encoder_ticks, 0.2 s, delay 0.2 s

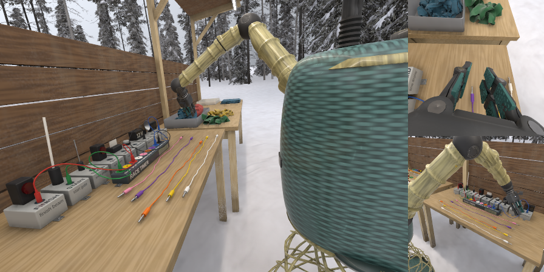R joints 152 34 -3 96 -78 -66 -54, 708 -676 181, -3 -63 -77, -98 19 -11, 30. Torso joints 494. Base. Camera 251 591 368, 28 -92 -26, -96 -26 -9
3783,2435,2011,3140,1156,1292,1437,30,494,0,0,2048

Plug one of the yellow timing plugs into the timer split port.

3812,2370,1930,3342,959,1330,1573,30,493,0,0,2048
